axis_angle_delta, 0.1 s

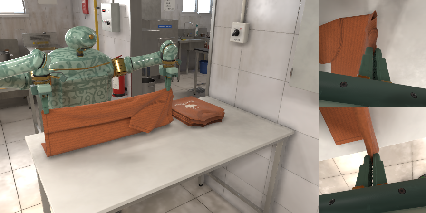R 430 -290 234, -1 -1 -100, 100 -9 -1, 4. L 480 334 234, 0 -1 -100, 100 -8 0, 3. Base. Camera 1527 -550 652, -73 58 -36, 62 79 2

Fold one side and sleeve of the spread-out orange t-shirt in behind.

right position: 1.9 -0.2 -1.8; rotation: -0.23 -0.97 0.12 0.2; gripper: 0.0
left position: 1.9 -0.2 -1.8; rotation: 0.08 -1.00 -0.01 0.2; gripper: 0.0
